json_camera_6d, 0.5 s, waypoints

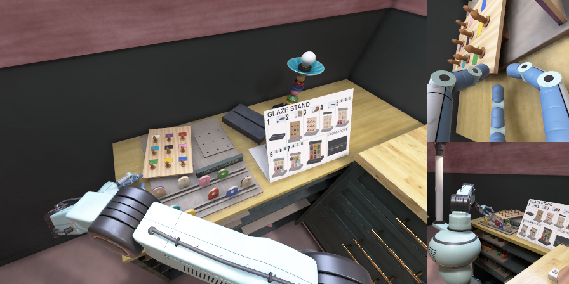R -296 155 742, 57 -29 77, -24 84 49, 27, tips 0 -22 147, 19 11 147, -19 11 147. Base. Camera 697, 0 -66 -75
{"arm": {"position": [-0.296, 0.155, 0.742], "rotation": [0.788, 0.461, -0.409, -0.237, 0.839, 0.489], "gripper": 0.027, "thumb": [0.000, -0.022, 0.147], "index": [0.019, 0.011, 0.147], "middle": [-0.019, 0.011, 0.147]}, "base": [0.000, 0.000, 0.000]}

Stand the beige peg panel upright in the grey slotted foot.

{"arm": {"position": [-0.270, 0.131, 0.766], "rotation": [0.787, 0.461, -0.409, -0.239, 0.839, 0.488], "gripper": 0.027, "thumb": [0.000, -0.022, 0.147], "index": [0.019, 0.011, 0.147], "middle": [-0.019, 0.011, 0.147]}, "base": [0.000, 0.000, 0.000]}
